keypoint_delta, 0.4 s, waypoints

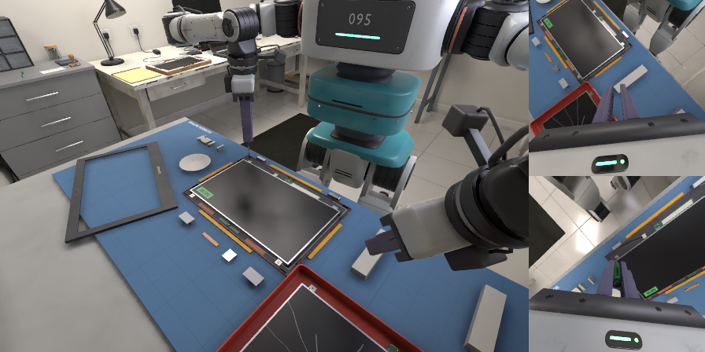R -52 344 627, 0 100 1, 1 1 -100, 13. L 167 324 250, -14 87 48, 96 0 28, 16. Base. Camera 443, -1 61 79, 100 2 0

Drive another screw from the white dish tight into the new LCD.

R500498501511499481489499514 L500500500 B500500500
